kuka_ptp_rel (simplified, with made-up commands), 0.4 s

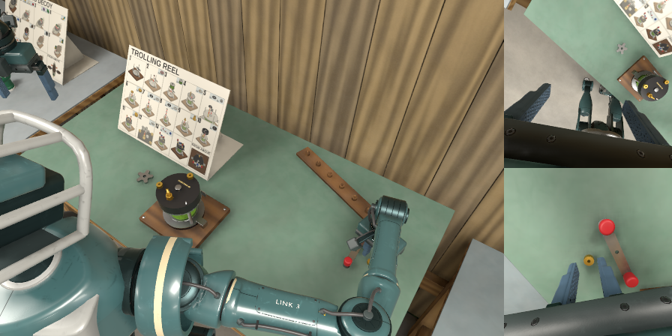R joints 108 101 -118 86 -93 80 -150, 291 -632 42, 0 -1 -100, 70 71 -1, 30. L joints 147 33 -122 81 -46 102 -140, 438 208 415, -1 0 -100, 0 -100 0, 110. Torso joints 372. Base. Camera -223 -403 990, 64 9 -77, 11 -99 -3

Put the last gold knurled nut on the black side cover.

R: PTP_REL {A1 -2.32, A2 -2.00, A3 -3.46, A4 -2.06, A5 1.99, A6 -5.62, A7 -0.33}
L: PTP_REL {A1 0.04, A2 0.04, A3 0.00, A4 0.06, A5 0.00, A6 -0.01, A7 0.02}
